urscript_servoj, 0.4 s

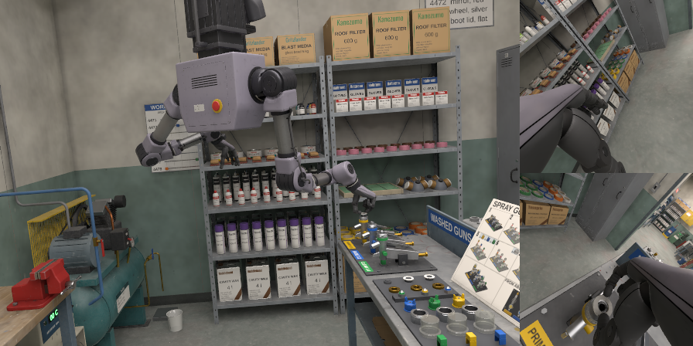R joints 6 -3 82 -25 -58 38, 507 -295 140, -2 1 -100, 86 -52 -3, 15, tips 15 25 109, 22 65 110, 5 45 63, -12 43 55, -28 40 51. L joints -15 48 137 28 -76 34, 401 362 363, 0 0 -100, -100 0 0, 96, tips 15 12 123, 26 -105 124, 5 -106 125, -16 -106 122, -40 -102 103. Torso joints 734. Base. Camera -1149 -1055 583, 78 62 -13, 61 -79 -8
servoj([0.1055, -0.0593, 1.4234, -0.4278, -1.0168, 0.6635]) # right
rq_move(215) # right
set_thumb([0.015, 0.025, 0.109]) # right
set_index([0.022, 0.065, 0.110]) # right
set_middle([0.005, 0.045, 0.063]) # right
set_ring([-0.012, 0.043, 0.055]) # right
set_little([-0.028, 0.040, 0.051]) # right
servoj([-0.2694, 0.8314, 2.3929, 0.4822, -1.3299, 0.5911]) # left
rq_move(0) # left
set_thumb([0.015, 0.012, 0.123]) # left
set_index([0.026, -0.105, 0.124]) # left
set_middle([0.005, -0.106, 0.125]) # left
set_ring([-0.016, -0.106, 0.122]) # left
set_little([-0.040, -0.102, 0.103]) # left
set_torso([0.734])
set_base([0.000, 0.000, 0.0000])

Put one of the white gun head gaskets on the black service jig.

servoj([0.1059, -0.0576, 1.4178, -0.4280, -1.0116, 0.6663]) # right
rq_move(255) # right
set_thumb([0.016, 0.031, 0.107]) # right
set_index([0.022, 0.059, 0.107]) # right
set_ring([-0.012, 0.042, 0.056]) # right
set_little([-0.027, 0.040, 0.051]) # right
set_base([0.000, 0.000, -0.0002])
